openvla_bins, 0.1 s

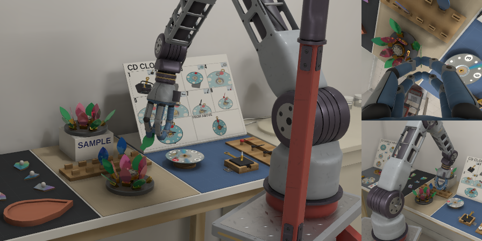R -71 40 1740, -17 98 8, 40 0 92, 0, tips 18 -6 146, 18 5 146, -18 5 145, -18 -6 146. Base. Camera 1516, 4 -95 -30

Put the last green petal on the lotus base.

132 135 121 112 145 138 0 128 128 128 128 128 128 128 128 128 128 128 128 128 128 128
